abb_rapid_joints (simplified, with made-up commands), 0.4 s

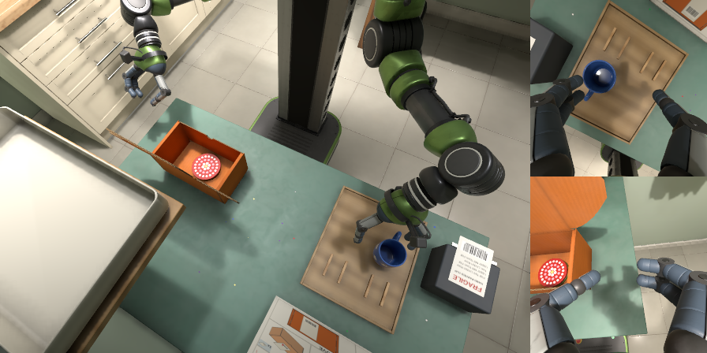R joints 21 -16 116 53 -78 52, 501 -254 151, 71 -2 -70, -3 -100 0, 45, tips 0 -32 129, 12 31 131, -12 30 130. L joints 37 13 89 43 -92 77, 552 470 131, 31 14 -94, 44 -90 1, 97, tips 0 58 145, 12 -56 147, -12 -56 147. Torso joints 718. Base. Camera 765 316 753, -33 -23 -91, -48 88 -5
T_ROB_R: MoveAbsJ [21.0,-16.0,115.6,53.4,-78.0,52.1], v10, fine, tool0;
T_ROB_R: g_MoveTo 45.0;
T_ROB_R: Set_thumb [0.0,-31.7,129.5];
T_ROB_R: Set_index [11.5,30.7,130.8];
T_ROB_R: Set_middle [-11.5,30.1,130.4];
T_ROB_L: MoveAbsJ [37.1,13.3,89.4,43.4,-91.8,77.2], v10, fine, tool0;
T_ROB_L: g_MoveTo 97.0;
T_ROB_L: Set_thumb [0.0,57.8,145.1];
T_ROB_L: Set_index [11.5,-56.3,146.8];
T_ROB_L: Set_middle [-11.5,-56.4,146.7];
Set_torso [717.9];
Set_base [0.0,0.0,0.0];

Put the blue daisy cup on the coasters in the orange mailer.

T_ROB_R: g_MoveTo 45.4;
T_ROB_R: Set_thumb [0.0,-31.7,129.4];
T_ROB_R: Set_index [11.5,30.8,130.7];
T_ROB_R: Set_middle [-11.5,30.8,130.3];
T_ROB_L: MoveAbsJ [40.5,16.8,83.9,43.3,-90.4,75.1], v150, fine, tool0;
T_ROB_L: g_MoveTo 97.9;
T_ROB_L: Set_thumb [0.0,58.4,145.1];
T_ROB_L: Set_index [11.5,-57.4,146.7];
T_ROB_L: Set_middle [-11.5,-57.0,146.8];
Set_base [0.1,0.0,0.0];
